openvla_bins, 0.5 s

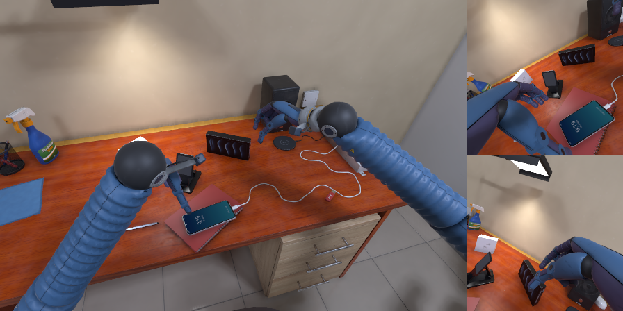R 78 -70 736, -56 47 68, -34 -88 33, 16, tips 16 19 145, 15 64 142, 6 36 76, -9 31 70. L -139 102 646, 26 69 67, 43 54 -72, 100, tips 15 16 141, 23 -99 142, 6 -99 142, -10 -100 138. Camera 668, 1 -75 -66

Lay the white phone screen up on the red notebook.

done
